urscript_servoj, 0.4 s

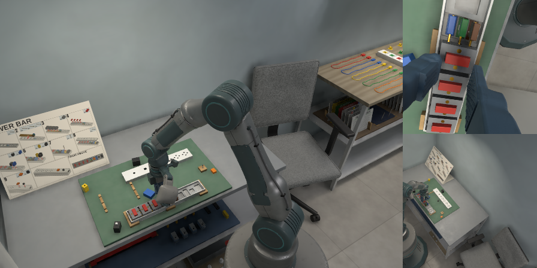R joints -21 24 118 5 44 -65, 435 172 875, -12 2 -99, -98 13 12, 35. Torso joints 112. Base. Camera -285 532 1862, 62 -46 -64, -59 -81 1
servoj([-0.3703, 0.4167, 2.0591, 0.0829, 0.7711, -1.1305])
rq_move(155)
set_torso([0.112])
set_base([0.000, 0.000, 0.0000])

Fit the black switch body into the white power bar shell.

servoj([-0.5378, 0.4737, 1.9227, 0.1245, 0.8194, -0.7506])
set_base([0.000, 0.000, -0.0001])
